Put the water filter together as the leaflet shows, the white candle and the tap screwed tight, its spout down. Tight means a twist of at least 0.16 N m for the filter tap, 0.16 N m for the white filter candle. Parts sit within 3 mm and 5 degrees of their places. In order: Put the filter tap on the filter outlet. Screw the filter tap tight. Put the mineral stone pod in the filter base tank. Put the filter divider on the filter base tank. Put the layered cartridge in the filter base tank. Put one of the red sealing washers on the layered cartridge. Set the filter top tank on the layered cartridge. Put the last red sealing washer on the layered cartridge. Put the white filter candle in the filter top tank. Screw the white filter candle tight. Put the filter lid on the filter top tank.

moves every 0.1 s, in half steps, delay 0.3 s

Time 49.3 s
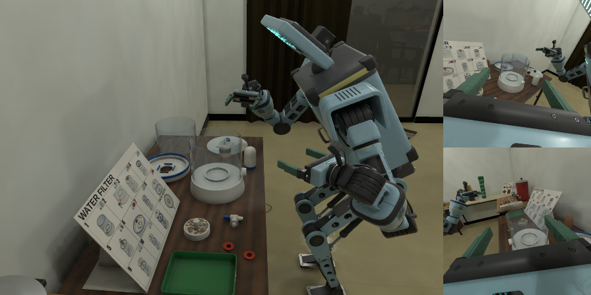C527 R515616570468506405405492531110e576672646 L549612445439508579579502561110e627662434

hold
R500496500e499492508 L500496500
R500484500e500476520 L500484500e498488500
R500468500e499456526 L500470500e496474500
R500456500500500502500e499444526 L500456500500500502500e496464498
R502446500e496440524 L502446500e495458493
R502448500e494442520 L502448500e495458493
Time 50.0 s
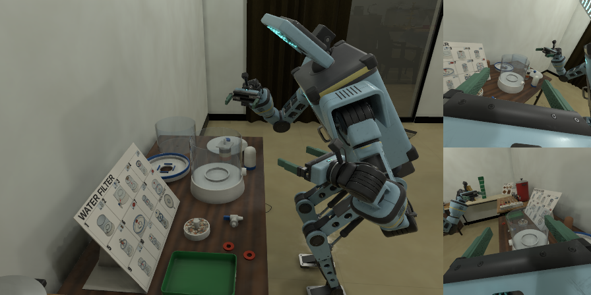C527 R515614570468506406405492532110e576669648 L549609445439507579579502561110e627661434

R500454500e499446514 L500454500e496460496
R500458502e503448512 L500458500e498462500
R500458500e505450511 L500460500e498462502
R500458500e505448511 L500458500e498460500
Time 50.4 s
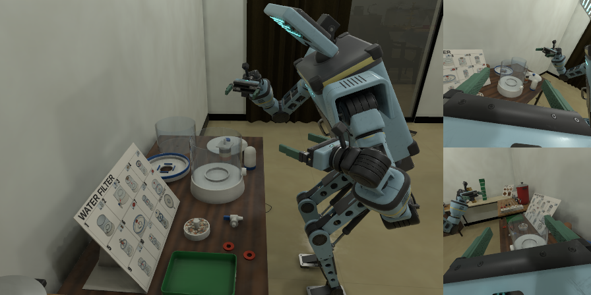C527 R515603570468506405405491531110e575657653 L549598445439507579579503561110e626652432

R500460500e507448511 L500460500e500460502
R500458500e509446511 L500458500e500460502
R500460500e509444511 L500460500e500458502
R500466500e513446511 L500464500e502460502
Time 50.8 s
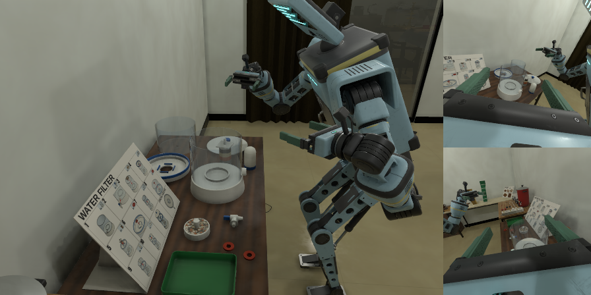C527 R515594570468506405405491531110e575646656 L549590445439507579579503561110e625643432

R500478500e521450510 L500476500e505464509
R498494500500500498500e519466510 L498492500500500498500e507478509
R498504502e509486507
hold
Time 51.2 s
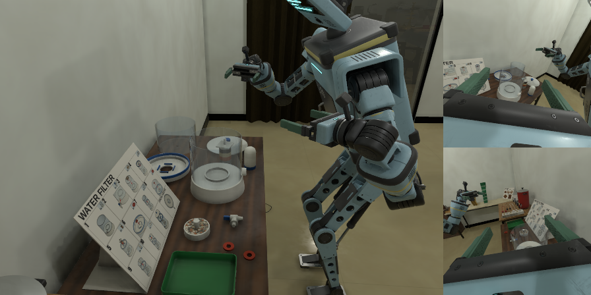C527 R515585570468506405406491531110e577634658 L549581445439507579579503561110e625634433

hold
hold
hold
B499502500
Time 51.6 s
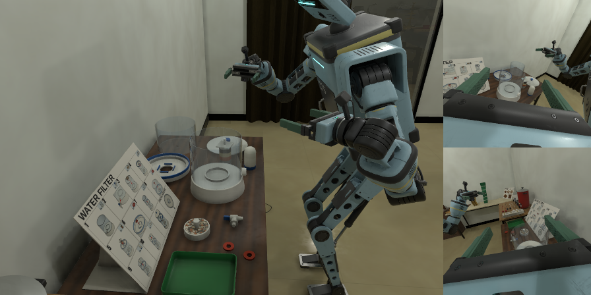C527 R515586570468506405405492531110e580630660 L549581445439507579579502561110e626632434

B498507498
B496513497
L500500496500500500500 B494520495
B493525494
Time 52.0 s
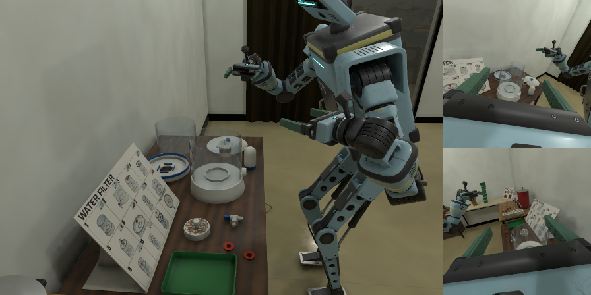C527 R515585570468506405405492532110e580630659 L549580445439507579579502561110e626632433

B491530493
B490533493
B490534492
B490535492
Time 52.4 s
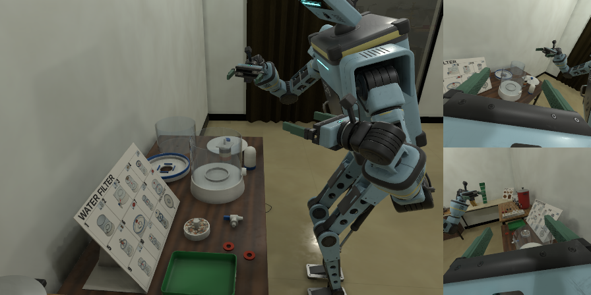C527 R518585563466506406406492533110e584630652 L550580437440508580580502560110e626632426

B490535492
B490533492
B491530493
B492526494
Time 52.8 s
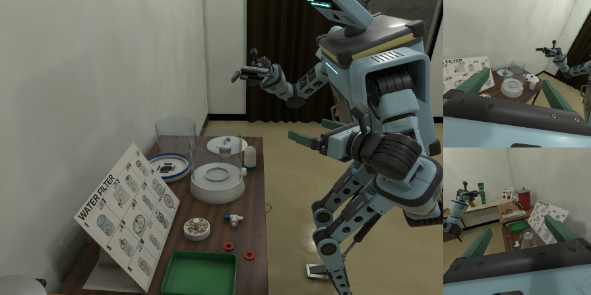C527 R522585550464506407407492535110e590630638 L551580423442508581582502558110e627632411

B494521495
B496515496
B497509498
hold
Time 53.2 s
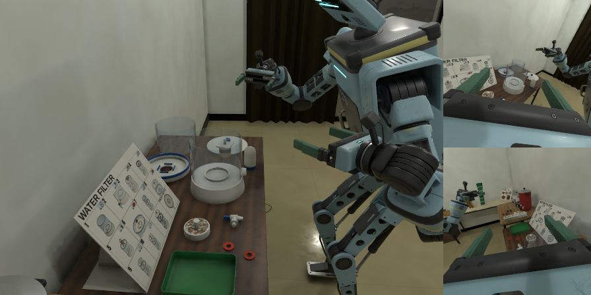C527 R525585539462506408407492537110e595630626 L552580412444507583583502556110e628632397

hold
R500500502
hold
hold
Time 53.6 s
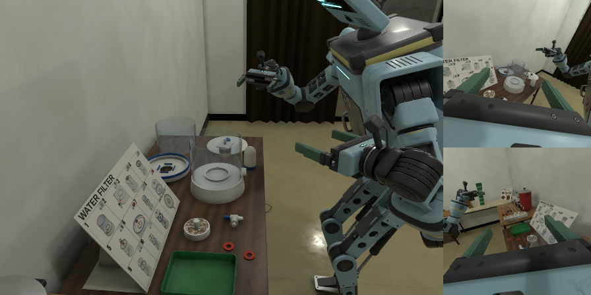C527 R526585536462506408408492538110e597630621 L552580409444507583583502556110e628632393

hold
hold
hold
R502504502490504502497 L492512508502494492500
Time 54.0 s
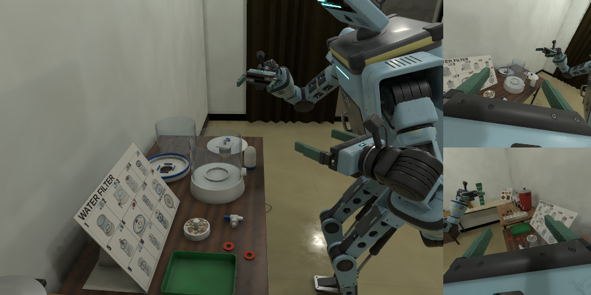C527 R526585537462506408408492538110e597630622 L552580409444507583583502556110e628632393

R504510506480506503493 L484526515504486484500
R506514508470508505500 L477536523505480478500
R506516510466510507496 L473542525507478474500
R506518510464512507500 L469546525507476470500
R504518510462512507496 L471546525507476470497
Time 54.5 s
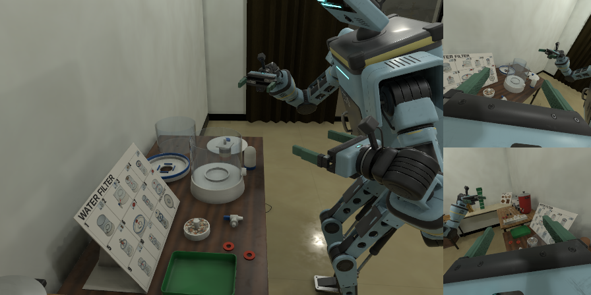C527 R527586537460499408409494540103e601633620 L550583411441509580580496560110e630632394

R504516510464510505500 L473546527507476472500
R504516510466510505496 L471548527507474472500
R502518506466512503500 L469548525507474472500
R500518504468510499495 L469548523507476472500
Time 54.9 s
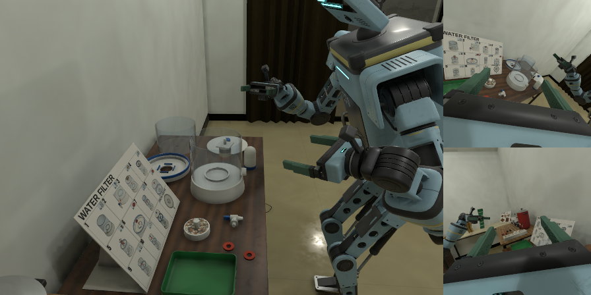C527 R528590540453473416412501548095e616644608 L544593416431519570566478572107e637633397

R498516500472508497500 L467550521507476470500e496496494
R494516496472508495496 L465552519509476470500
R492514492474508493500 L463552519509476470500
R490516490476508491496 L461552517507476470497
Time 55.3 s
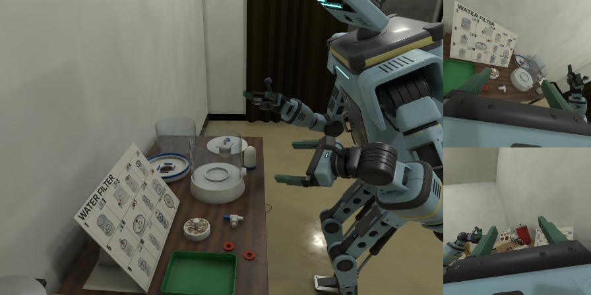C527 R528594541448453429416512553086e627652590 L537603422424531557545462581107e640632397

R488514488478506489500 L465550521505476472500
R487514484480504487495 L469550525507476472500
R485514480483504483500 L475548529507476470500
R483514477483504481495 L477548531507476470500
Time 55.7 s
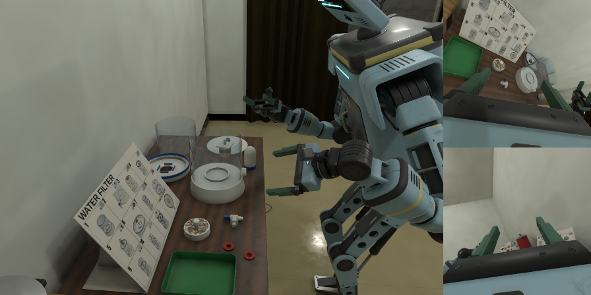C527 R527598540441443442420526555078e632653575 L529614426423545545520449584104e636632395

R481514473485502480500e500500486 L479546533507476470500
R477514469487500478495e494502502 L479546533507476470497
R473514465489498476500 L481546533507476470500
R473512461491498474495 L481546531507476470500
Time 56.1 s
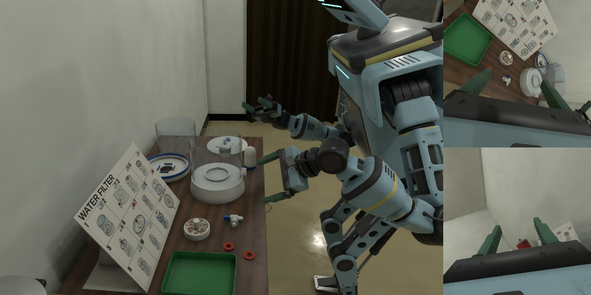C527 R524601536433443452426543552068e635653566 L523625432427559534493443582104e626633395

R473512459493496472500 L483544529507478472500
R475508457495494474496 L485540528507478474500
R473510457495494472500e383472646 L485540528505478474500
R467516455497494468495 L483542531507476472500
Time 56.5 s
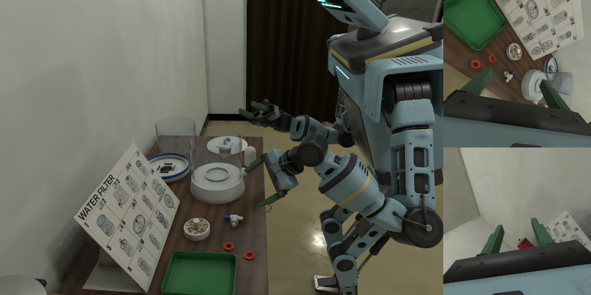C527 R518604528424452457435560547058e632653568 L518635439436573525465444575101e613637399

R464520449499492462500 L483544531507476470500e447504528
R464516445499492462497 L483544531507476470497e448488508
R470514449501492466500 L483544529507476470500e448480498
R477508457501492474500 L485544532507476470500e448482500
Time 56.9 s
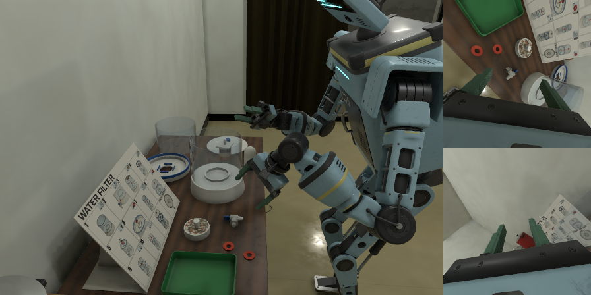C527 R512605519417466455447574541049e610648594 L515644445448583519442449564101e603640407

R487504476500494484500 L485544532507476470500e450482504
L485544532509476472500e450482506
R498498500502500498500 L485542532509476472500e452480509
R500500500 L485542532507474470500e453486521
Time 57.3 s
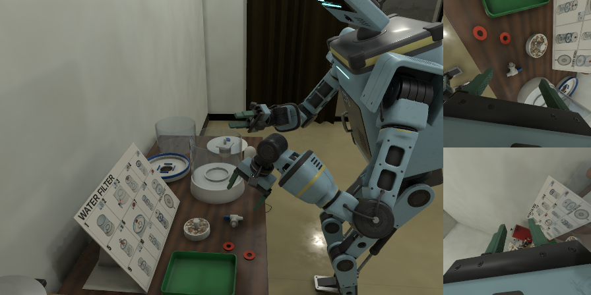C527 R505608509414485451463585538046e592640597 L511652451462591516424460551098e591637408

L483540533507474472500e457492537
R500502500 L485544534507476472497e461492535
L485544532507478472497e463492535
L485546530507478476500
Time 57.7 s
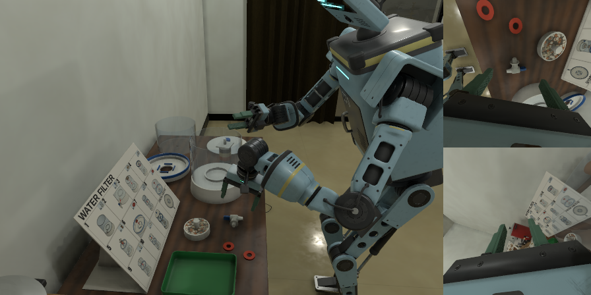C527 R504608507414489450467586538046e589638597 L507662459482597516408477531098e580633411

L491550528505484482500
L495550520502492492500
L500538510
hold
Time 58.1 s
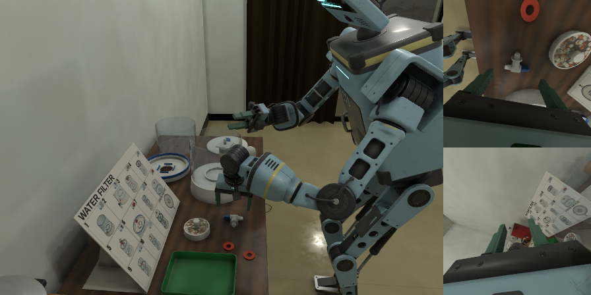C527 R504608507414490450467586538046e589638597 L504671466497598519401494516095e572632420

L500502500
hold
hold
L500512502
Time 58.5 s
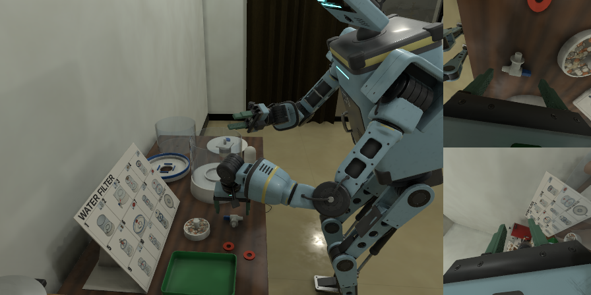C527 R504608507414489450467586538046e589638597 L504680469502598521401500510095e572634424

L502530504500498500500
L504542506
L502540504500498500500
L502528502
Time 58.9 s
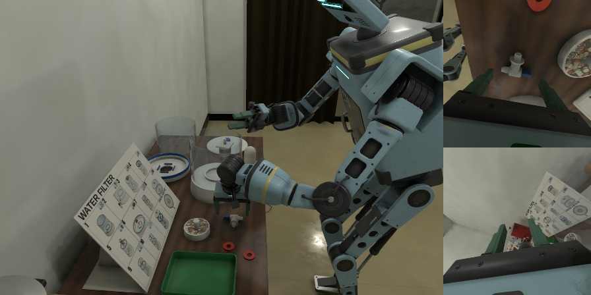C527 R504608507414489450467586538046e589638597 L504682470502598521401500510095e572634424

hold
hold
L500500502500500500460
L500500500500500500460
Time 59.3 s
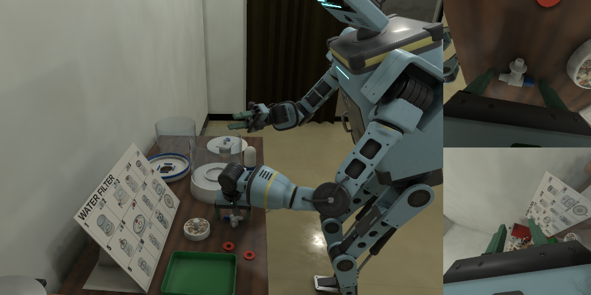C527 R504608507414489450467586538046e589638597 L504688470502598521400500509095e573635425

L500500500500500500460
L500500500500500500460
L500500500500500500490
L500500500500500500490
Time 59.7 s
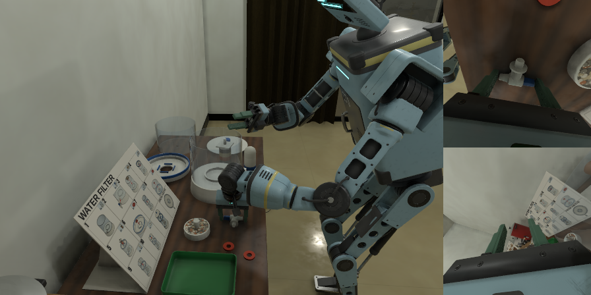C527 R504608507414489450467586538046e589638597 L504689470502598521400500509070e573635426

L500500500500500500490
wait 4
L500470502504508504500
L498436506506518506500
L494410512508526510500
L493398518510530512500
L493390522510532512500
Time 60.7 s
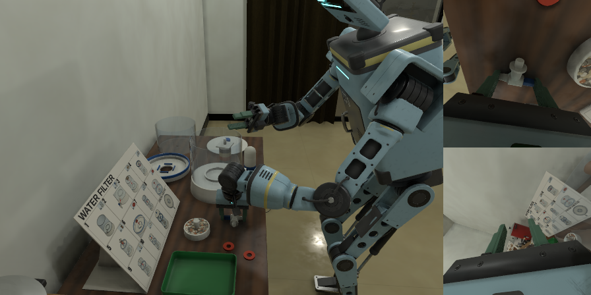C527 R504608507414489450467586538046e589638597 L504686471501598522401499511069e574635425

L491390524510532512500
L491390526510532514500
L491392524510532514500
L493390522510532514500e460450485
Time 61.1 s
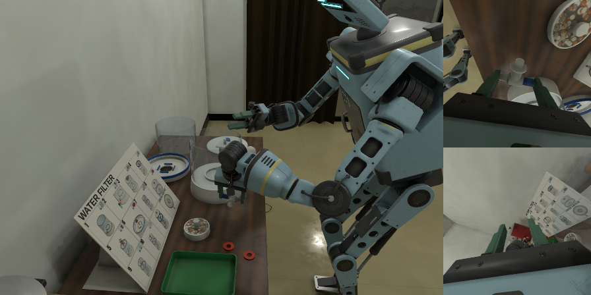C527 R504608507414489450467586538046e589638597 L503668473498596527405490528069e570631421

L493390522510532512500e455436475
L493390524510532512500e455428477
L493392524512532512500e458432487
L491392526512530514500e462432493
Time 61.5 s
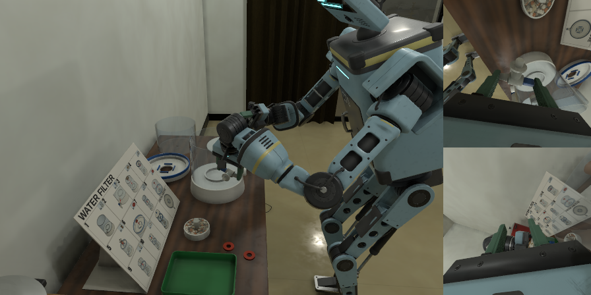C527 R504608507414489450467586538046e589638597 L501641479495594535418476552069e562622419

L489404534510530514500e464438503
L482432557510530516500
L478466577509530518500
L478488579507524516500
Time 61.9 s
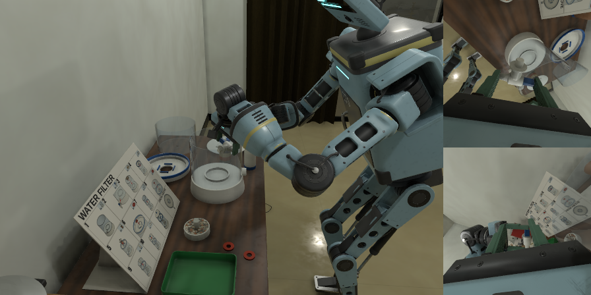C527 R504608507414489450467586538046e589638597 L500618484494590543435464567069e553607415

L480494563506516512500
L489498536504508508500
L496500512
hold
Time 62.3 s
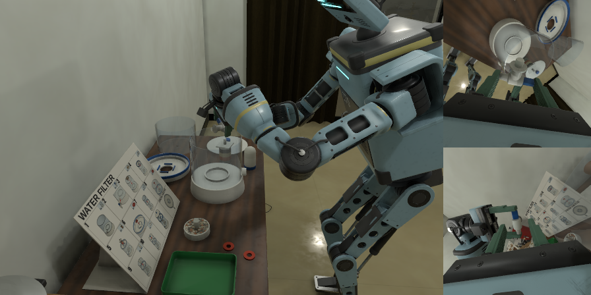C527 R504608507414489450467586538046e589638597 L496608499494587550456453577069e546601424

hold
R482502495
R466504489500502502500
R462502485
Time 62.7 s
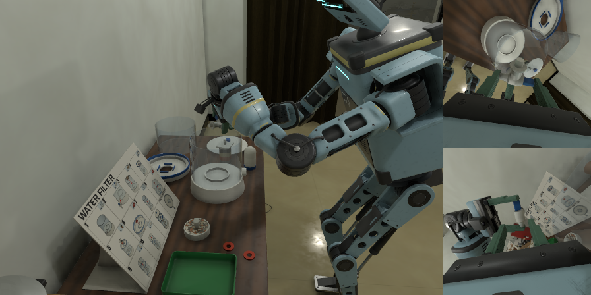C527 R504608507414489450467586538046e589638597 L495608503493586551461450577069e545601427

R466500485
R468498485
R470496485
R471496483
